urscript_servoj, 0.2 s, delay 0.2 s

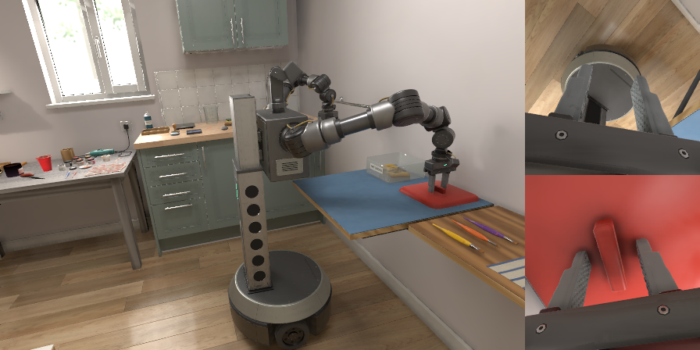R joints 114 33 -131 78 -67 25 39, 603 -371 28, 0 0 -100, -100 -7 0, 48. L joints 141 43 -121 128 -73 32 20, 410 299 161, 0 0 -100, 51 -86 0, 42. Torso joints 552. Base. Camera -272 -1376 531, 15 93 -32, 98 -19 -7
servoj([1.9953, 0.5750, -2.2881, 1.3700, -1.1686, 0.4409, 0.6857]) # right
rq_move(143) # right
servoj([2.4631, 0.7492, -2.1177, 2.2307, -1.2714, 0.5529, 0.3562]) # left
rq_move(159) # left
set_torso([0.552])
set_base([0.000, 0.000, 0.0000])

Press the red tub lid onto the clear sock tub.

servoj([1.9914, 0.5733, -2.2891, 1.3684, -1.1664, 0.4382, 0.6864]) # right
rq_move(236) # right
servoj([2.4617, 0.7469, -2.1181, 2.2275, -1.2714, 0.5535, 0.3548]) # left
set_base([0.000, 0.000, 0.0004])
